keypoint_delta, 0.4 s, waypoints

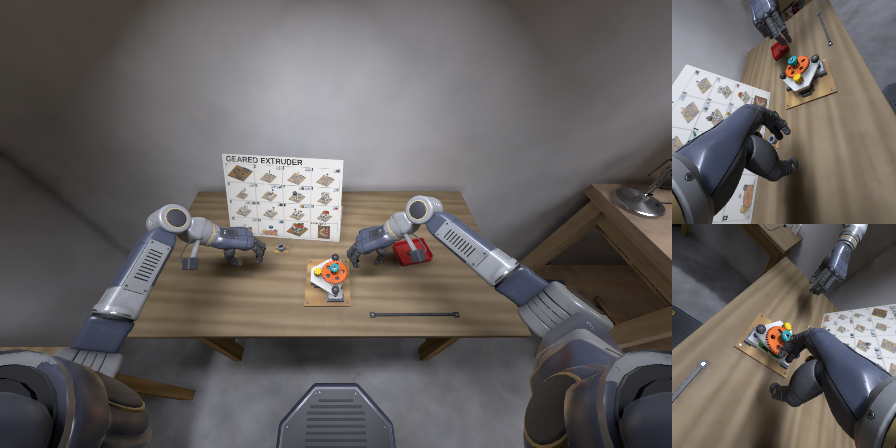R 91 607 361, 0 100 0, -100 0 -1, 42, tips 15 18 124, 24 75 125, 6 75 125, -10 40 66, -22 39 59. L -259 605 366, 0 100 0, -94 0 -35, 39, tips 15 -20 124, 24 -74 125, 6 -73 125, -10 -40 66, -22 -39 60. Base. Head 0 50. Camera 733, 0 77 64, 100 0 0

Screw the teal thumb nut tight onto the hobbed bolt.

R598500507501500484504500511t500500500i500501500m500500500r500500500l500500500 L500500500495501498504501502t500500499m500500500r500500500l501500499 B500500500
